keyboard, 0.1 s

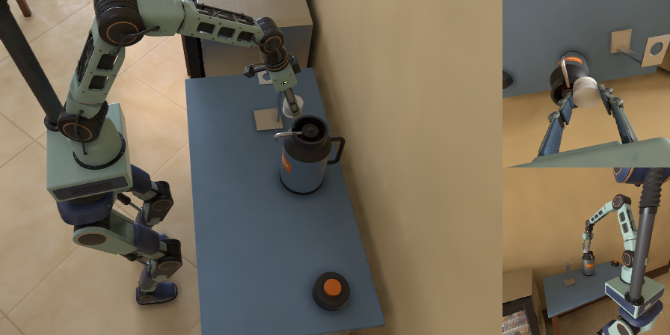R 123 988 863, 29 95 8, -24 -1 97, 55. Camera 1334, 0 84 54, 100 0 0

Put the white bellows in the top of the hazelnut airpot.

> d14 f1 s12 e2 x9
